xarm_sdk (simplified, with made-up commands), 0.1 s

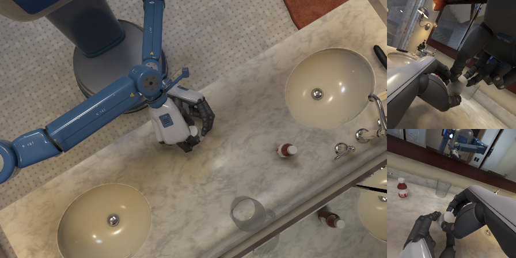R 698 142 204, 23 23 -94, 95 -28 16, 33, tips 30 38 176, 34 94 178, 8 91 176, -14 59 81, -31 59 74. L 705 160 152, 91 -28 -30, -38 -87 -32, 42, tips 25 -32 177, 33 -96 178, 8 -95 177, -14 -61 79, -31 -59 72. Camera 780 104 1247, -8 5 -100, 52 85 0
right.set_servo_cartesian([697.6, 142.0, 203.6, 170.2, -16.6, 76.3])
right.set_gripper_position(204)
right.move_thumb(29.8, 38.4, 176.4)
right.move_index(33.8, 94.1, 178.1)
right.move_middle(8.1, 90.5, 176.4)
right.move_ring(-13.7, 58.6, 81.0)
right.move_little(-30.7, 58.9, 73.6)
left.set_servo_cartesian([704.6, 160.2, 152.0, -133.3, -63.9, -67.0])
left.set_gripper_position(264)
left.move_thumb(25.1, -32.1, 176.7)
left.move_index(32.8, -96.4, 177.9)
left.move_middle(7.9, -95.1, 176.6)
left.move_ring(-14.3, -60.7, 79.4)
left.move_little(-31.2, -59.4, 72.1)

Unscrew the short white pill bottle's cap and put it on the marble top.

right.set_servo_cartesian([696.4, 142.3, 204.3, 164.5, -12.4, 99.2])
right.set_gripper_position(114)
right.move_thumb(20.9, 65.7, 167.9)
right.move_index(31.8, 78.4, 173.6)
right.move_middle(8.4, 81.2, 172.9)
right.move_ring(-14.8, 60.5, 79.6)
right.move_little(-30.4, 59.1, 72.5)
left.set_servo_cartesian([704.5, 158.7, 152.1, -134.1, -62.7, -70.3])
left.set_gripper_position(171)
left.move_thumb(22.0, -64.2, 167.7)
left.move_index(31.5, -81.9, 174.0)
left.move_middle(8.0, -83.5, 172.8)
left.move_ring(-14.8, -60.5, 79.6)
left.move_little(-30.5, -58.8, 72.7)
